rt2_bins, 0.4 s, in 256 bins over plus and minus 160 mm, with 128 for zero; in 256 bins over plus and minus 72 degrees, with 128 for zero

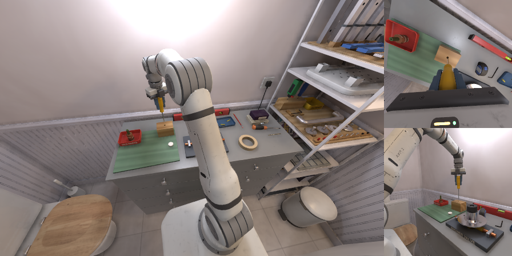R 646 127 227, -3 -1 -100, 44 -90 0, 27. Base. Camera 2 127 664, 68 -20 -70, -28 -96 0

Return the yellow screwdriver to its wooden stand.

0 127 129 118 128 128 128 255 128 128 128
